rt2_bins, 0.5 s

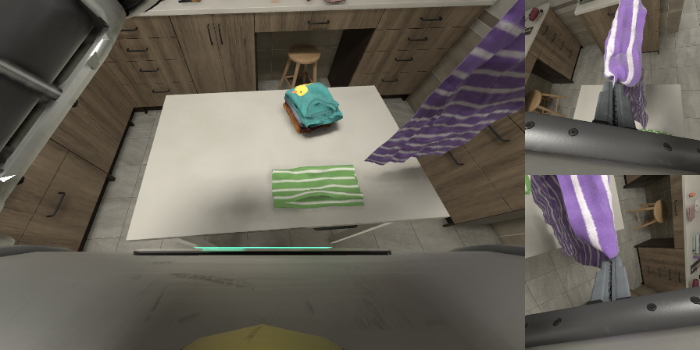R 383 -525 1301, 59 20 -78, 79 4 61, 2. L 375 -311 1297, 37 -72 -58, -87 -5 -50, 3. Base. Head 0 62. Camera 104 0 1332, 47 0 -88, 0 -100 0

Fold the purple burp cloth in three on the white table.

0 128 128 129 128 127 128 255 129 128 129 128 128 128 253 128 128 128 128 128
